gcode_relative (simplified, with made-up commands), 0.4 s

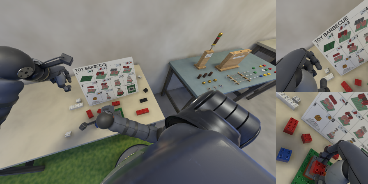R 413 -28 76, 0 0 -100, 96 -27 0, 26, tips 15 25 124, 24 65 126, 7 66 125, -10 43 56, -22 42 51. L 522 41 338, 0 0 -100, -97 26 0, 12, tips 18 -28 106, 17 -66 108, 6 -44 74, -10 -40 66, -22 -39 59. Base. Head -37 53. Camera 109 -43 662, 48 -36 -80, -60 -80 0

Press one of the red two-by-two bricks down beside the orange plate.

T1 G91 G1 X1.0 Y1.8 Z-3.2 A0.0 B0.0 C-0.8 S10.8
T2 G91 G1 X0.0 Y0.0 Z0.0 A0.0 B0.0 C0.0 S12.0
